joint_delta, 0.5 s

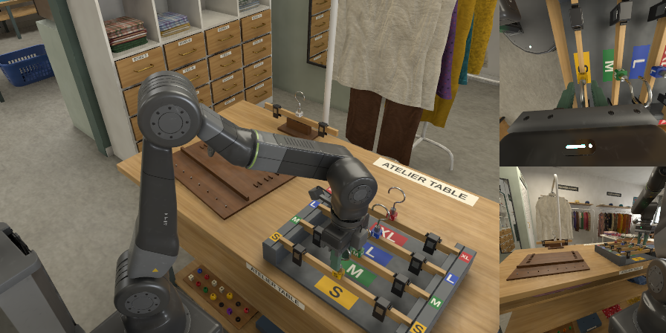R joints 37 24 88 0 69 58, 376 -321 133, 0 1 -100, 100 -8 0, 32. Torso joints 343. Base. Camera -177 -564 834, 59 54 -59, 65 -76 -5

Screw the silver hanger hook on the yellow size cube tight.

R496450427499618515540 B500500500
